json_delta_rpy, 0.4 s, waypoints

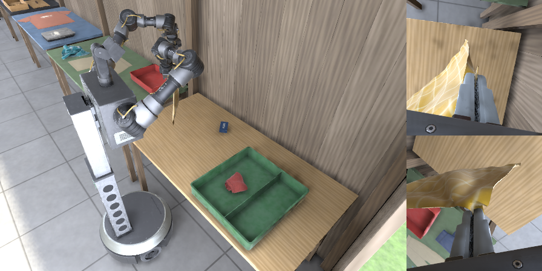R 429 82 457, 23 35 -91, -49 -76 -42, 2. L 607 353 455, 11 15 -98, 99 2 11, 2. Base. Camera -177 -1219 1252, 41 63 -66, 84 -54 1

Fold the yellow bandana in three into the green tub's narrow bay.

{"right": {"position": {"x": 1.0, "y": 1.3, "z": 5.3}, "rotation": {"roll": 0.1, "pitch": -0.2, "yaw": 0.1}, "grip": 0.00}, "left": {"position": {"x": -0.7, "y": 0.8, "z": 5.0}, "rotation": {"roll": 0.7, "pitch": 0.1, "yaw": 0.1}, "grip": 0.01}, "base": {"forward": 0.5, "left": 0.0, "turn_left": 0.0}}
